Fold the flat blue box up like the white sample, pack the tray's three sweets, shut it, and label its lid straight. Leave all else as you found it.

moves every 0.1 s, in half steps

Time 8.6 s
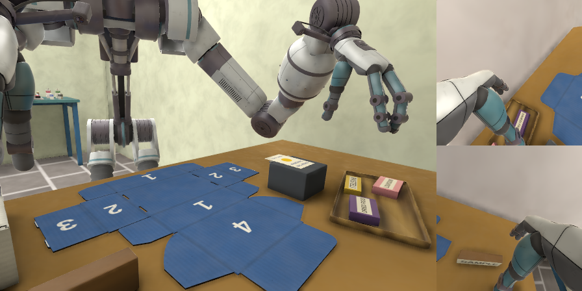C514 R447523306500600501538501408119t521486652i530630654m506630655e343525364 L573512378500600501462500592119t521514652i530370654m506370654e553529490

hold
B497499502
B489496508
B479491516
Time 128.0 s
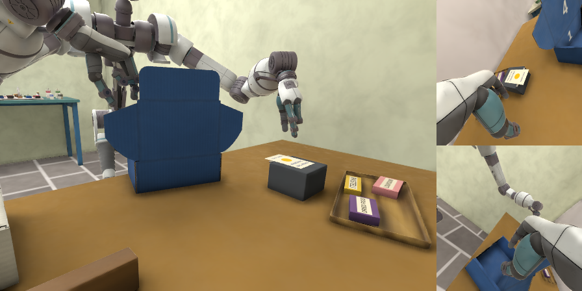C514 R439507410524596512564475573023t521528653i522588655m509555593e324499433 L565532455515599501492500600047t521488653i521396655m508446593e535504587

R500490481500462493500 L577500499499462498500
R500488481499462494500 L578502501500462500500
R500490481499462494500 L578500501502462499500
R502490480499464494500e542464481 L577500499501460497500
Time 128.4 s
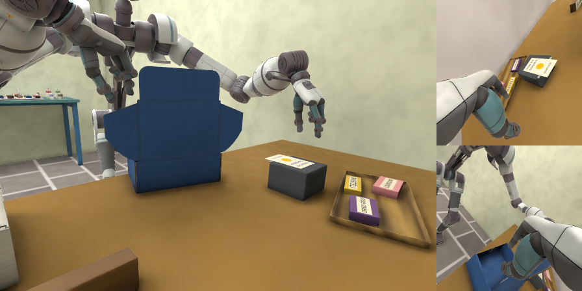C514 R439504407526595518540472587023t521528653i522588655m509555593e334496430 L581532455513599505465500594047t521488653i521396655m508446593e535503583

R501492483499466494500e533452477 L577500499501460497500
R499490484499470494500e525450480 L577500499501462497500
R499494491500480496500e518468487 L578498501501462497500
L578502501501462497500
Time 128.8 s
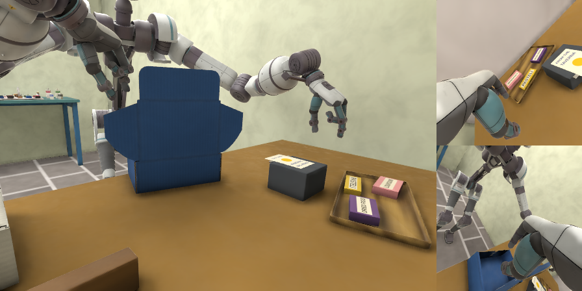C514 R439502404527593523520471594023t521528653i522588655m509555593e339487426 L597532455512599509441500581047t521488653i521396655m508446593e535501576

R500502500 L577502499500462500500
L576498498500462500500
L566500500501468497500
L549500500502474496500
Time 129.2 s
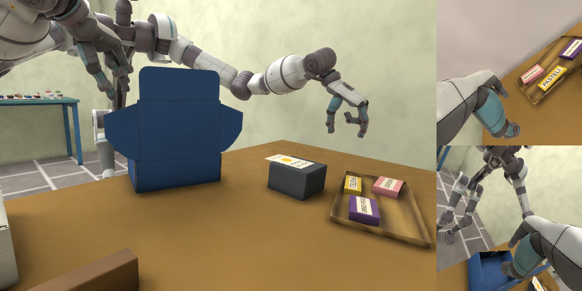C514 R439503404526594523520471594023t521528653i522588655m509555593e339487426 L612532455508599512422499563047t521488653i521396655m508446593e534498565

L528500499501486497500
hold
hold
hold
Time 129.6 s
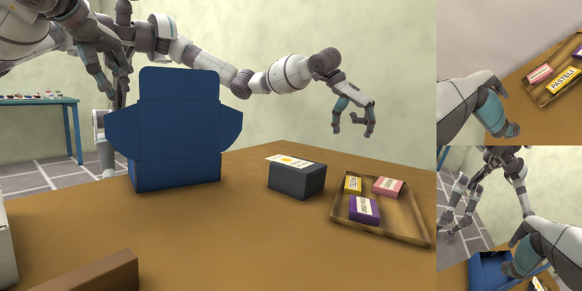C514 R439503404526594523520471594023t521528653i522588655m509555593e339487426 L616532455509599512418500558047t521488653i521396655m508446593e534497563

hold
hold
R499502498
L498500501
R499502498
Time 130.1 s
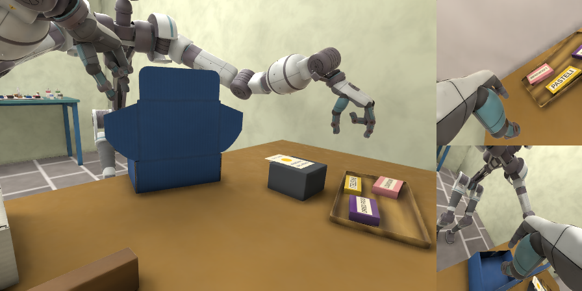C514 R439503404526594523520471594023t521528653i522588655m509555593e339487426 L616532455509599512418500558047t521488653i521396655m508446593e534497563

hold
hold
hold
B503502497
B511508490
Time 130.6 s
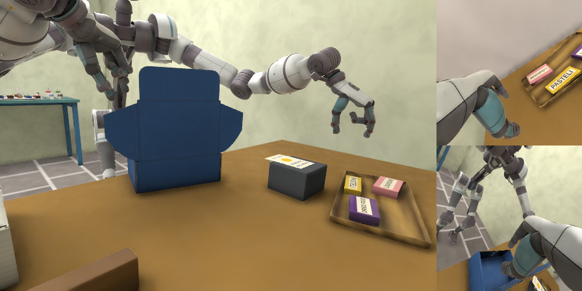C514 R439503403527594523520471594023t521528653i522588655m509555593e339487426 L615531454509599512419500558047t521488653i521396655m508446593e534497562

L502502499 B523517480
B533524472
B540528467
B541529466
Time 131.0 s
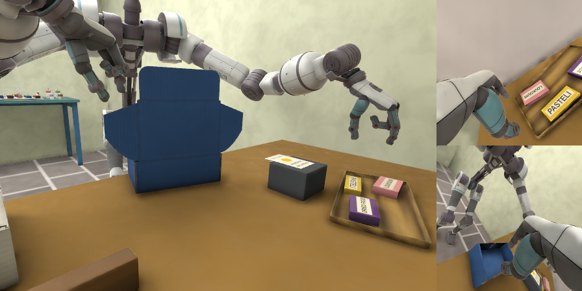C514 R440503392528594521528471592023t521528653i522588655m509555593e342487423 L621532428510599511424500565047t521488653i521396655m508446593e546497546

B536526469
B527520476
B515511486
hold
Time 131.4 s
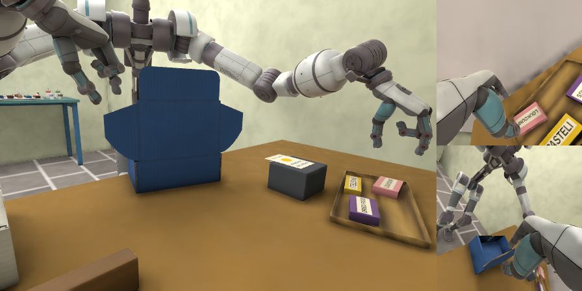C514 R441503383529594520533471590023t521528653i522588655m509555593e344487420 L623533409510599511428499569047t521488653i521396655m508446593e557497527

hold
hold
hold
hold
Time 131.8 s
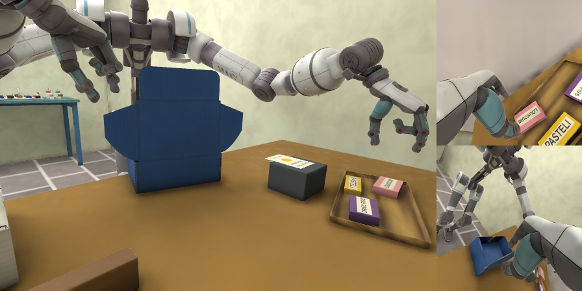C514 R439503384530594519533471590023t521528653i522588655m509555593e344487421 L621531410511599511428500569047t521488653i521396655m508446593e557497528

hold
hold
hold
hold
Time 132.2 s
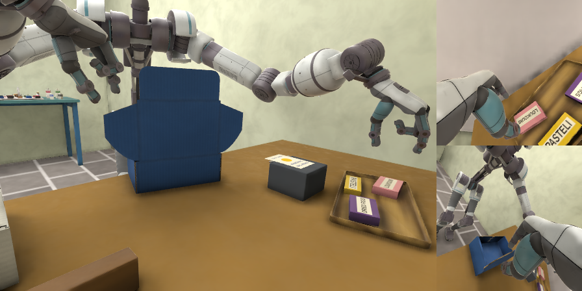C514 R440503384529594519533471590023t521528653i522588655m509555593e344487421 L622532410511599511427500569047t521488653i521396655m508446593e557497528

hold
L498524497
L495548496500498500500
L492572495
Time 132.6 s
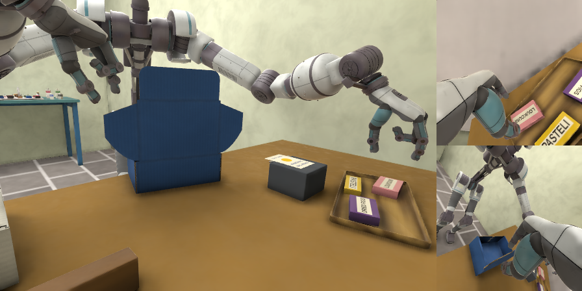C514 R440503384529594519533471590023t521528653i522588655m509555593e344487421 L621538409510599511427500568047t521488653i521396655m508446593e556498528

L493580493502496499500
L494580494
L495570496
L497560499
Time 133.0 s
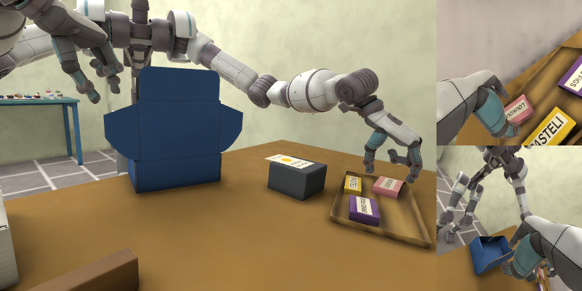C514 R440503384529594519533471590023t521528653i522588655m509555593e344487421 L620553408510599512426500567047t521488653i521396655m508446593e552503526

L497554499t500497500i500501500
L500532500t500493500i500504500
L500514500t500490500i500508500
Lt500489500i501510500
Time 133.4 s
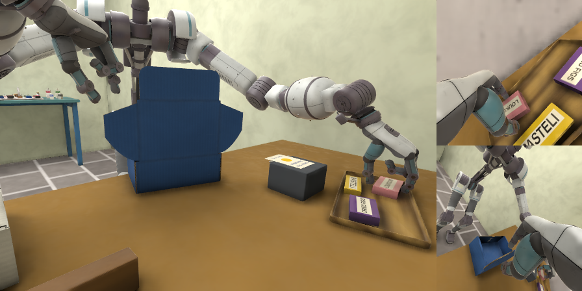C514 R440503384529594519533471590023t521528653i522588655m509555593e344487421 L620559408510599512426500567036t521480653i521401655m508446593e550506525

L500500500t500497500i501505500
Lt500502500i500501500
Lt500498499i500504499m500500499
Lt501493499i501508499m500501496
Lt501491499i501509499
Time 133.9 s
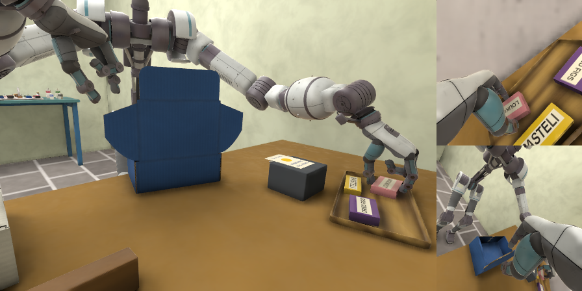C514 R440503384529594519533471590023t521528653i522588655m509555593e344487421 L620559408510599512426500567033t521479653i522404654m508446592e550506525

Lm500500496
Lt500491499i501510499m500500496
Lm500500496
Lm500500496
